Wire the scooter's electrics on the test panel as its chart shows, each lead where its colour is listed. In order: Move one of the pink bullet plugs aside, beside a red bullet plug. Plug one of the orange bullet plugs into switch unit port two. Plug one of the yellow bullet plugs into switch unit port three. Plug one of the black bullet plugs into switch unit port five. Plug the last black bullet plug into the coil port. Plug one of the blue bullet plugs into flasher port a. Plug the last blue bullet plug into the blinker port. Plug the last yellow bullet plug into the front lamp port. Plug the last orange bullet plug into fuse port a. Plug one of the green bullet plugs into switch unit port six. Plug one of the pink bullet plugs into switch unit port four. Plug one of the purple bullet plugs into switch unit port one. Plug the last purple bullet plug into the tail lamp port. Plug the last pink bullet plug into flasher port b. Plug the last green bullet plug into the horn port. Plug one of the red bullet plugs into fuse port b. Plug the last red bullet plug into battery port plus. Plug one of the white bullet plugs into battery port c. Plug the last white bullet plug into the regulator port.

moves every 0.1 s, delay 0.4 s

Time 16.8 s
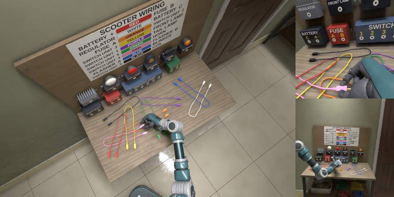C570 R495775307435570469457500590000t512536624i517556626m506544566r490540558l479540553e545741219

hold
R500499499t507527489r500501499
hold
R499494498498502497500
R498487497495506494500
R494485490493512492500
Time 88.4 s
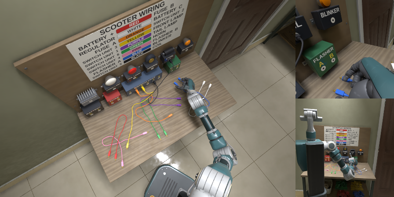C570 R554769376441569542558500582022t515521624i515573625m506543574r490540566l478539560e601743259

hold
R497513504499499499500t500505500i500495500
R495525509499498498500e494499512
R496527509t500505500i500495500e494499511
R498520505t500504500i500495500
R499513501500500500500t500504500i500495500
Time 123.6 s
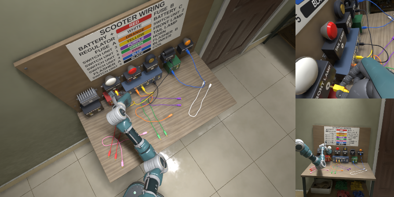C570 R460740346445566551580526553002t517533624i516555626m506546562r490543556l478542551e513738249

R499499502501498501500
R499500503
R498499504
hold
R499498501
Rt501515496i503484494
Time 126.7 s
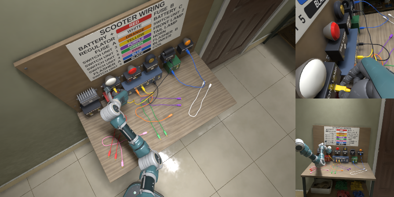C570 R456739350451567556586526544000t512536623i516556626m506546562r490543556l478542551e505736253

R500500499t502507498i502491497
R500500499501500501500t500499500i500501500
Rt500499500i500501500
R498500499500500500500t500498500i499501500
R500499497t500497500i499501499
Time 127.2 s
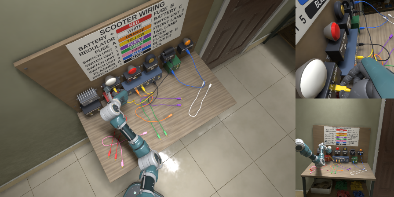C570 R456739350451567556586526544000t511536623i516556626m506546562r490543556l478542551e505736253

R506492487t501494500i499505499m500500502r500499501l500499501e510501498
R515487476t502489501i499512498m500497504r501497503l500500503
R530488464t503488501i500516498m500497506r500498506l501498505
R543496458500501500500t503492501i500510499m500499505l501499503e536514469
R552507460500506499500t502497500i500503500m500500506r500500503l501498505e537515463
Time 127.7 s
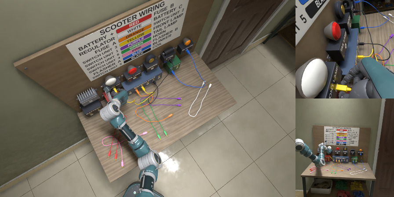C570 R457737347451567556586526544008t511530623i515563626m506545563r490542557l478541552e506736252

R556516467501513497500t501500500i500498501m500501506r500500502e529514462
R557524477501523495500r500500502e515513469
R556527484501532493500r500500502l500500502e504510479
R556529491500536492500i500499500r500500502e496507489
R556530495499537492500r500500502e491504497
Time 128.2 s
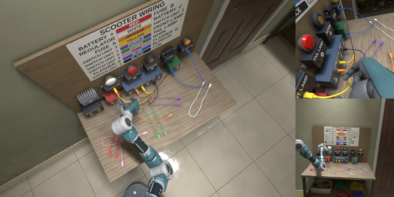C570 R478738331457567561590524537022t515521624i515574625m506543572r490540563l479539558e522743237

R557530498499537492500e483505502
R558530498498538492500e466509503
R557530495497538492500e451511505
R552531492496535493500e446507509
R536532492496525495500e454503507
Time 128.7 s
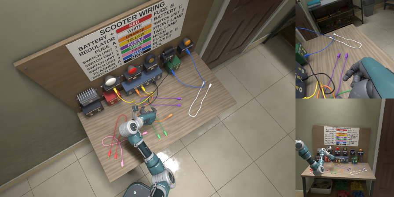C570 R509752327505569572597512481022t515521624i515573625m506544574r490540566l478539560e520746231

R518530494498514497500e470501504
R506519496
R502508498
hold
hold
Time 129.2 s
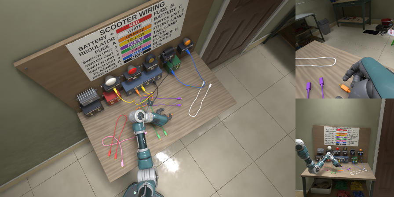C570 R532769325545570556578501437022t515521624i515573625m506544574r490540566l478539560e499750233

R507511496499500500500t500502500i500497500
R514522493499499500500t500504500i500495500
R514524493499499500500t500504500i500495500
R508517496t500504500i500495500
R502511498t500504500i500495500
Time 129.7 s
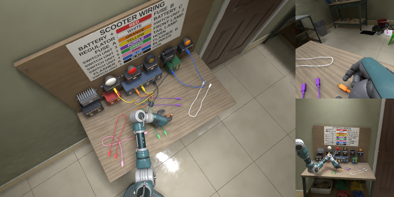C570 R533771325545569556577501437021t515522624i515572625m506544574r490540566l478539560e499750232

R501508498i500495500
Rt500504500i500494500
Rt500504500i500494500
R500500499t500504500i501494500
Rt500504500i501494500
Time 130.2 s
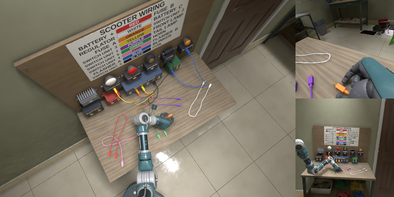C570 R537780323545570556578500437011t515528624i515565626m506544574r490540566l478539560e501751230

Rt500504500i501494500
R500500499t500503499i501495498
Rt501513496i502485494m500500498r500501498l501500498
Rt502523491i504477489m500500497r500500497l501500497
Rt501519493i503482492m500500497
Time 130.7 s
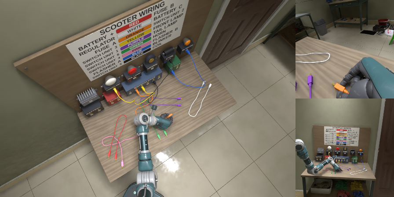C570 R537780323545570556578500437004t515532625i516558626m506544574r490540566l478539560e501751230

Rt500511496i502490496m500500497r500500497l501500497
R500496499t500510497m500500497r500500497
R500492499m500500497l500500498
R500485499t501510497m500500497r500500497l500500498
R501482499
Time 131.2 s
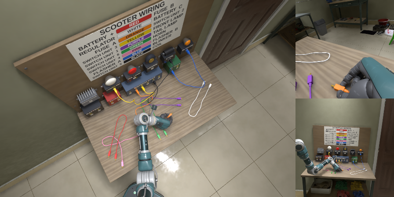C570 R537780323545570556578500437001t516534624i516556625m506544570r490540562l479539556e500751230

R501486499m500500497r500501497l500501498
hold
Rt502511497m500500497l500501498
hold
R500497499m500501498r500501499l500501499
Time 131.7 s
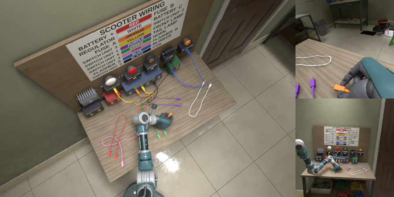C570 R537774323545570556578500437001t515534624i517556625m506544566r490540558l479540553e501751230

R500486498500498500500
R499474495501495501500
R495472478502489502500t503510497r499501499l500501499e514509473
R488477459502483502500e518515450
R477486450502480503500t503512496i502488495r499502499e515515438
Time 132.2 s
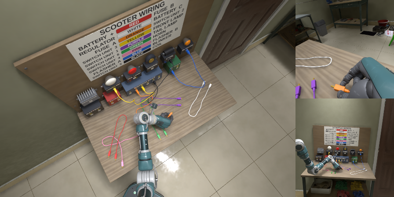C570 R537772323544570556578500438002t515534624i517556625m507545563r490541557l478541552e501751230

R466494452502480503500t502515495i502485494r500501500e508510439
R458499459502480504500t503517494i503483493e504506444
R453501464502480504500t503519493i503480492e503502450
R450500470501480504500t503522492i503478490e504499459
R447500477501480504500t504524490i502475487e518496474
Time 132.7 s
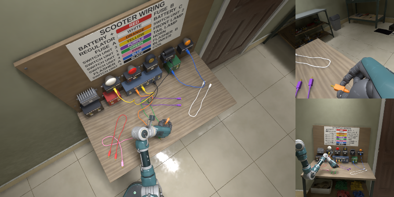C570 R527763306524570567592506462001t516534624i517556625m507545563r490543556l478542551e507757207

R445501490501479504500e532494499
R444503503501479504500i503476488e538492522
R446504518500479505500t506524490e533491540
R449504529499479505500e518493544
R454504537499479505500e499497539
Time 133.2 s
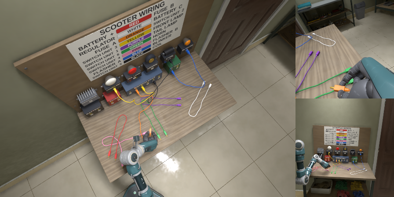C570 R497763293491569572599514500000t514535623i516555625m507545563r490543556l478542551e514756190

R457504542499479504500e489499535
R459504545499479504500e490497538
R461504548499480504500e492493542
R463505549499483504500e489491544
R465506547499486503500e484490542
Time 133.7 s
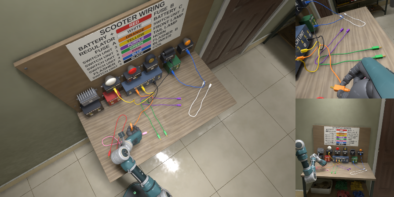C570 R472766309461568562592521534000t516535623i516555625m507545563r490543556l478542551e519754208

R473505538e483492533
R484504527500497501500
R493502513
R499499505
Rt503517494i503483493
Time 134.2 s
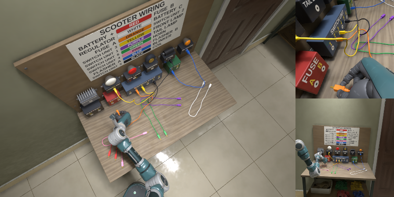C570 R455769328445567550580526553000t516535623i516555625m507545563r490543556l478542551e512750228

Rt502509497i501490496
hold
hold
hold
R498500501502502501500
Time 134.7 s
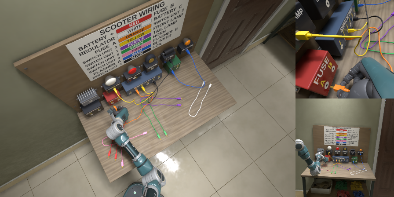C570 R453770332445567549580526554001t517534624i516556625m507545563r490543556l478542551e510749231

R496501503503503502500
R496501502502503501500
hold
hold
hold
